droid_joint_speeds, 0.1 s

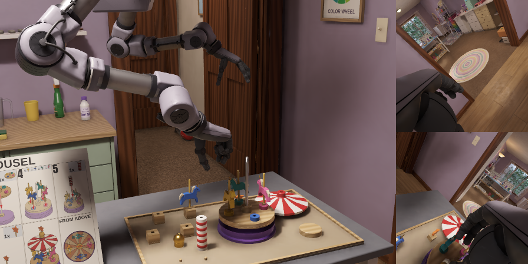R joints -47 33 125 52 -33 -38, 229 -282 206, 11 13 -99, 77 62 16, 35, tips 15 22 124, 23 72 125, 5 72 125, -11 40 66, -27 38 59. L joints -29 31 131 12 -59 25, 359 351 311, 7 0 -100, -100 -2 -7, 96, tips 15 12 123, 26 -105 124, 5 -106 125, -16 -106 122, -40 -102 103. Torso joints 736. Base. Camera 139 -1402 612, 4 96 -28, 100 -5 -2

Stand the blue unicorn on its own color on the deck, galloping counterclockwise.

[0.06, -0.06, 0.07, 0.25, -0.56, -0.67, 0.64, 0.000, 0.000, 0.000, 0.000, 0.000, 0.000, 0.000, 0.000, 0.000, 0.000, 0.000, 0.000, 0.000, 0.000, 0.000, -0.01, 0.00, 0.00, 0.00, 0.00, 0.01, 0.00, 0.000, 0.000, 0.000, 0.000, 0.000, 0.000, 0.000, 0.000, 0.000, 0.000, 0.000, 0.000, 0.000, 0.000, 0.000, 0.000, 0.000, 0.000, 0.00]
